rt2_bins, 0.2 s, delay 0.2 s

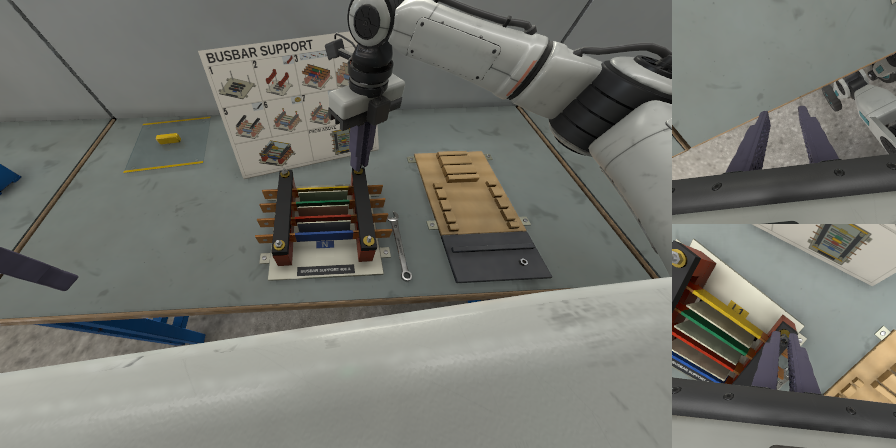R 525 -117 97, 0 0 -100, 42 -91 0, 12. L 310 390 141, 0 0 -100, -39 -92 0, 41. Base. Camera 138 -9 469, 52 -7 -85, -14 -99 0

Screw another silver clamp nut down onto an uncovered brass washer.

0 128 128 124 128 128 128 254 128 128 128 128 128 128 174 128 128 128
